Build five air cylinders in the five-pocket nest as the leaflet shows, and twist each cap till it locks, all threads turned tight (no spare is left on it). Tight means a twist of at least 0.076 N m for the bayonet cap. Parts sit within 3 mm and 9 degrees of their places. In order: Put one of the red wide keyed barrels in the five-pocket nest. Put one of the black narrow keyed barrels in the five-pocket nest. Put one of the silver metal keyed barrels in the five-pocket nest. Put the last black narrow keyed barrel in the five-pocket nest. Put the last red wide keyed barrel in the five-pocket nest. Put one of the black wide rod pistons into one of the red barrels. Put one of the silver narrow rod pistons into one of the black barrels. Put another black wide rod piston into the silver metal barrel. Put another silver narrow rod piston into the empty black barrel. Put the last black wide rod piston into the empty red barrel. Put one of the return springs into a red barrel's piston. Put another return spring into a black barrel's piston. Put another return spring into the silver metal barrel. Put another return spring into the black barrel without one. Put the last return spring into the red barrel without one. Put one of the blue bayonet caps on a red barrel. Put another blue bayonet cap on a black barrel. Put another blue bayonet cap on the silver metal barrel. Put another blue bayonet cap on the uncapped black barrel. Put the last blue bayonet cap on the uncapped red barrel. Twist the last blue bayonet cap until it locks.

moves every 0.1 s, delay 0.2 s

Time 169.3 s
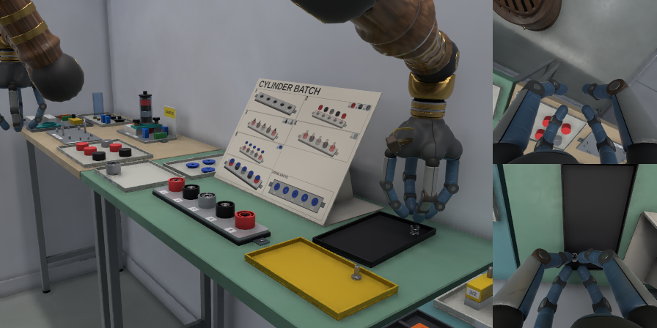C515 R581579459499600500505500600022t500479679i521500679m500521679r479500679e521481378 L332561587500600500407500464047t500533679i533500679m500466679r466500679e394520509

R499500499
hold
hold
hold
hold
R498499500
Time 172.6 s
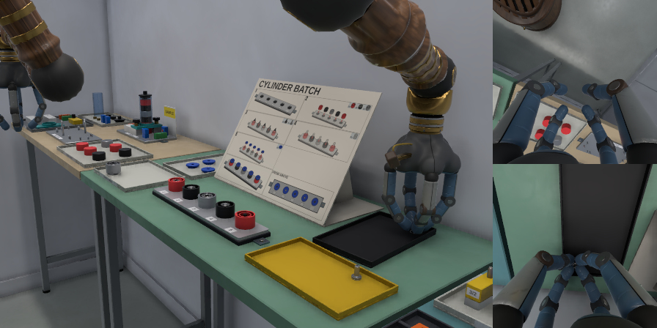C515 R582585460500600500504501600010t500485678i515500678m500515678r484500677e520483381 L332561587500600500407500464047t500533679i533500679m500466679r466500679e394520509

R482471486500501500500e502496471
R469478478500502500500e496502461
R461487472500502501500e489510458
R457495470e484514460
R455500473500501501500e482515465
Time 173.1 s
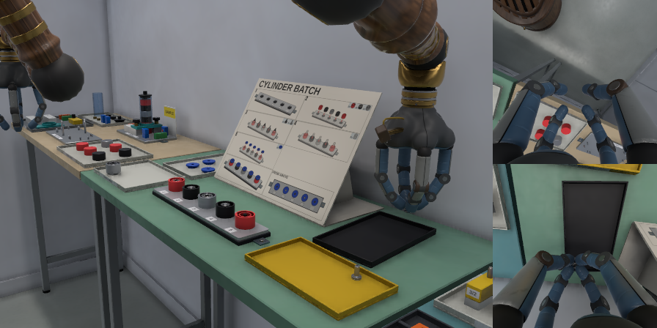C515 R574572454501600500506500600010t500485678i515500678m500515678r484500677e520482366 L332561587500600500407500464047t500533679i533500679m500466679r466500679e394520509

R453501480499502501500e481515472
R450500489499502502500e483514481
R448500500
R449501509499501501500
R450501515499502501500
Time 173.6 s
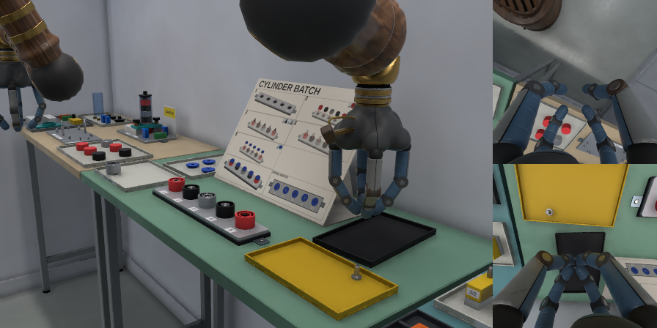C515 R549570442501600500509500600010t500485678i515500678m500515678r484500677e509491345 L332561586500600500407500464047t500533679i533500679m500466679r466500679e394520509

R452500519
R452500521500501501500e495512515
R453500521
R452501520500501501500
R457502519500502500500
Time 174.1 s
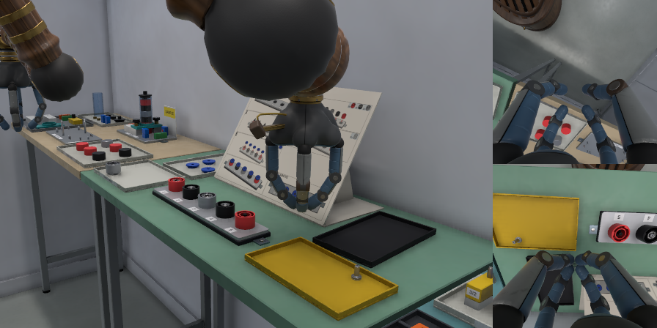C515 R522570451500600500512500599010t500485678i515500678m500515678r484500677e503499348 L332561587500600500407500464047t500533679i533500679m500466679r466500679e394520509

R463503516
R473505511500501501500
R484507506500501501500
R492506503
hold
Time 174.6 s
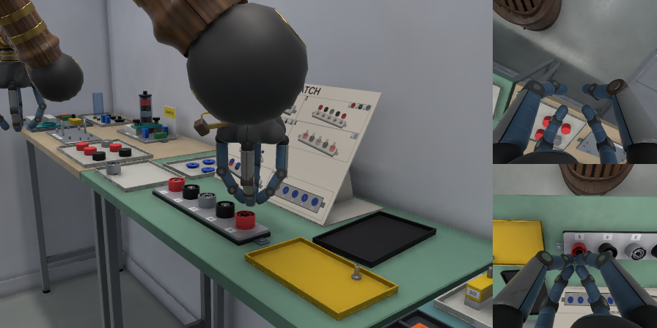C515 R501572460500600500514500599010t500485678i515500678m500515678r484500677e498506356 L332561587500600500407500464047t500533679i533500679m500466679r466500679e394520509

hold
hold
R499504498500501500500
R499508498i488499494
R500508498
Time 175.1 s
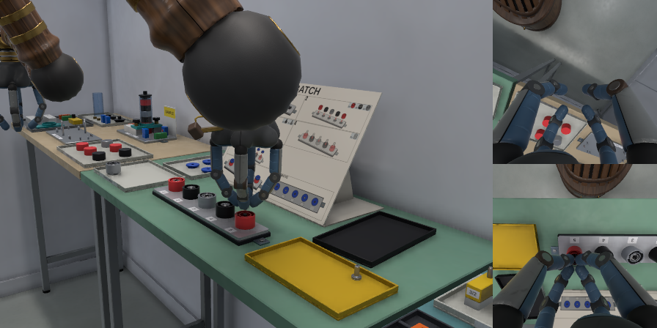C515 R499574461500600500515500599010t500485678i515500678m500515678r484500677e497507357 L332561587500600500407500464047t500533679i533500679m500466679r466500679e394520509

R501505499
R500502499
hold
hold
Rt500507496i491500495m500490494r509500495
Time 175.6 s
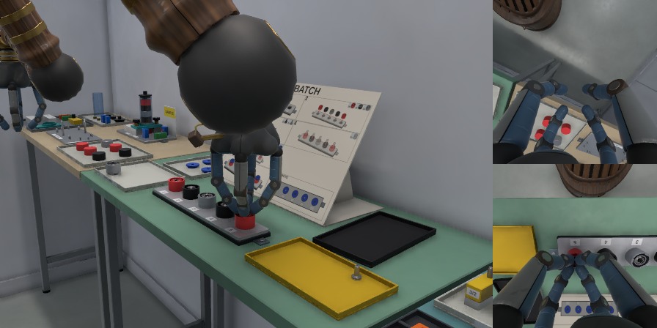C515 R499577461499600499516501599010t500485678i515500678m500515678r484500677e496508357 L332561587500600500407500464047t500533679i533500679m500466679r466500679e394520509

Rt500502499i497500498m500496498r503500498
Rt500499500i501500500m500501500r499500500
Rt500499500i501500500m500501500r499500500
Rt500498500i502500500m500502500r498500500
Rt500498500i502500500m500502500r498500500
Rr498500500
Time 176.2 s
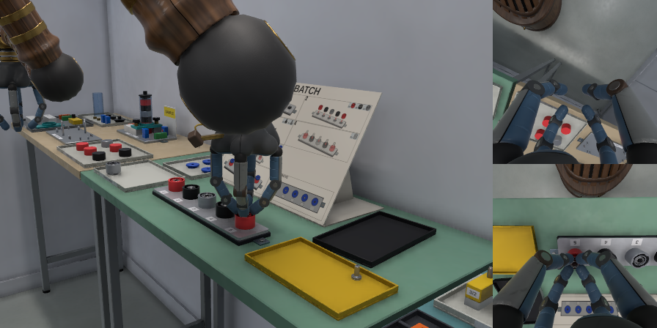C515 R499577461500600500516500599014t500483678i516500678m500517679r483500678e496508357 L332561587500600500407500464047t500533679i533500679m500466679r466500679e394520509

Rt500498500i503500500m500503500
R499498499 L501500499
R499492499t500498500i503500500r498500500 L511501499500502500500e513494498
R501486497r498500501 L523502499500503500500e528488497
R508482489t500499501 L536503500500504500500e543479497
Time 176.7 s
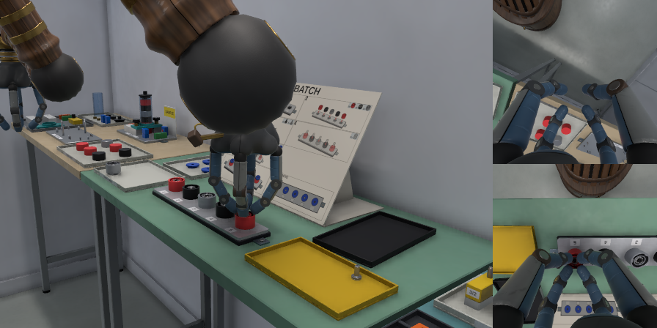C515 R499577461500600500515501599020t500480678i520500678m500520678r481500678e496508357 L333561587500600500407500464047t500533679i533500679m500466679r466500679e394520509

R515481479 L546504500500505500500e551473495
R521485469m500501500 L551504499500506501500e542479486
R526490462 L551504499500506501500e528489479
R527493460 L550504499500506500500e520493478
R528494460 L550505499499505500500e518493479
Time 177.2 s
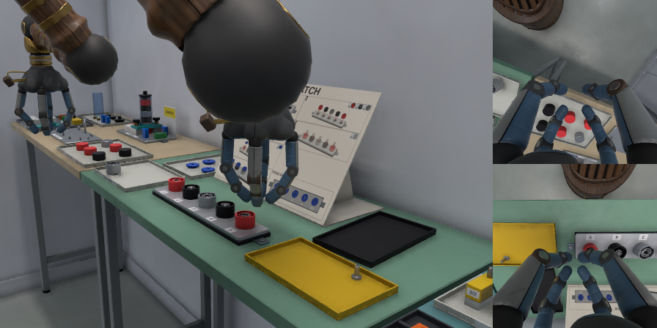C515 R507568451500600500515500599022t500479679i521500678m500521678r479500679e498503349 L356564587500600500404500473047t500533679i533500679m500466679r466500679e415510505

R527495460 L550506501500505500500e516493480
R528495461 L551506501500506499500e515492482
R528495461 L549505501500506499500e514492484
R527495461 L549505501500506500500e512493486
R523496466 L550506501500506500500e512492487
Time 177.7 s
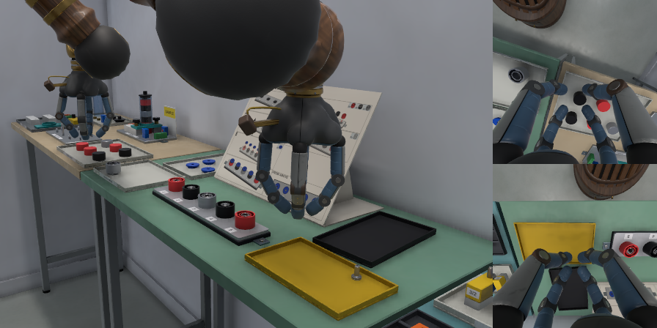C515 R523565428500600500515500599023t500479679i521500678m500521678r479500679e497496329 L385567587500600500401500484047t500533679i533500679m500466679r466500679e424507493

R519496473 L550506500500506499500e511492489
R513497481500500499500 L549505501500505499500e510492491
R507498488 L549506501500505499500e510492493
R502498495 L549506501500506499500e510491494
L548506501501506500500e509491496
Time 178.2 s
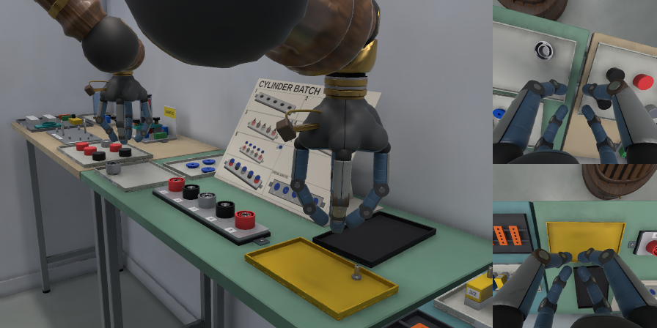C515 R534564413500600500515500599023t500479679i521500678m500521678r479500679e494489317 L413570588500600500400500494047t500533679i533500679m500466679r466500679e431503486

R499499500 L549505501501506499500e509491498
L550505501500506499500e507493501
L549505501500505500500e503496504
L549505500500505499500
L549506500500506499500
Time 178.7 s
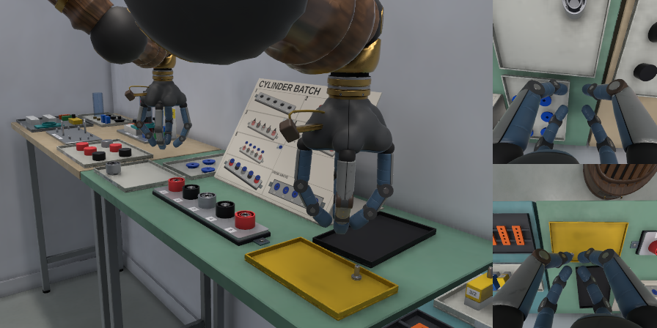C515 R535564412500600500515500599023t500479679i521500678m500521678r479500679e494489316 L442574588499600500400499506047t500533679i533500679m500466679r466500679e435498485

L547507501501506499500
L540510501501505499500e506490511
L531512501501505498500e505492511
L519511501500505498500
L508509500500504499500
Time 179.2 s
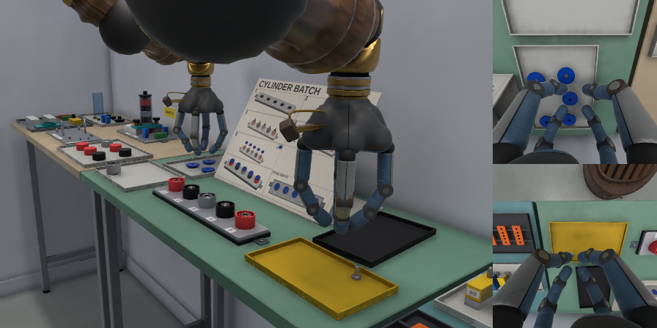C515 R535564412500600500515500599023t500479679i521500678m500521678r479500679e494489316 L467579589499600500401499516047t500533679i533500679m500466679r466500679e438494489

L501505500
hold
L498500500
L498500500
hold
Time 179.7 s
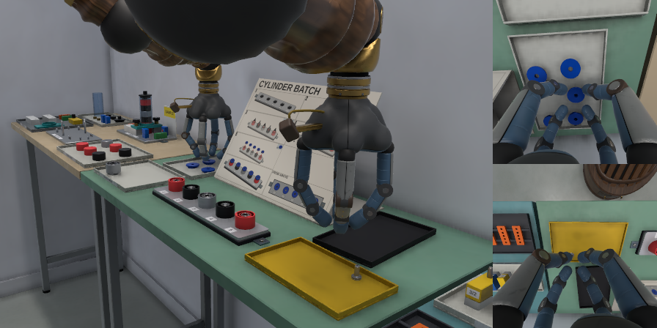C515 R535564412500600500515500599023t500479679i521500678m500521678r479500679e494489316 L471582589499600500402500521047t500533679i533500679m500466679r466500679e438493492

hold
R498499501
hold
R498499501
hold
hold
